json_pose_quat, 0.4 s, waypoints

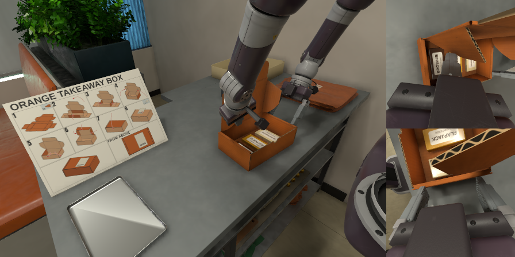R 478 -206 79, 0 50 -87, 100 -4 -2, 94. L 503 5 132, 40 -44 -80, -23 -90 38, 0. Base. Camera 90 427 498, 71 -43 -56, -55 -83 -7
{"right": {"position": [0.478, -0.206, 0.079], "rotation": [0.186, -0.697, -0.669, -0.177], "gripper": 0.094}, "left": {"position": [0.503, 0.005, 0.132], "rotation": [0.218, 0.947, -0.068, 0.228], "gripper": 0.000}, "base": [0.000, 0.000, 0.000]}

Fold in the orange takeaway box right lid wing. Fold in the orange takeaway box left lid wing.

{"right": {"position": [0.478, -0.206, 0.073], "rotation": [0.176, -0.695, -0.673, -0.182]}, "left": {"position": [0.543, -0.014, 0.116], "rotation": [0.215, 0.947, -0.059, 0.231]}, "base": [0.000, 0.000, -0.001]}
